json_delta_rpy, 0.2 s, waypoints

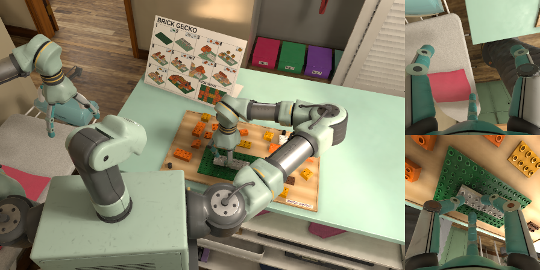R 395 -281 57, 0 0 -100, -34 -94 0, 35, tips 0 -25 146, 23 13 146, -22 13 147. L 450 218 235, 0 0 -100, 0 -100 0, 142, tips 0 82 147, 71 -41 147, -71 -41 147. Base. Camera -279 -141 970, 65 -6 -76, -7 -100 2

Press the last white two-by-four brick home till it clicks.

{"right": {"position": {"x": -0.2, "y": -0.6, "z": 0.3}, "rotation": {"roll": -0.1, "pitch": 0.1, "yaw": 0.0}, "grip": 0.19, "thumb": {"thumb_x": 0.0, "thumb_y": 4.1, "thumb_z": 0.0}, "index": {"index_x": -3.1, "index_y": -1.6, "index_z": 0.0}, "middle": {"middle_x": 5.0, "middle_y": -2.0, "middle_z": 0.0}}, "left": {"position": {"x": 0.4, "y": 0.3, "z": -0.3}, "rotation": {"roll": 0.0, "pitch": 0.1, "yaw": 0.0}}, "base": {"forward": 0.1, "left": 0.0, "turn_left": 0.0}}
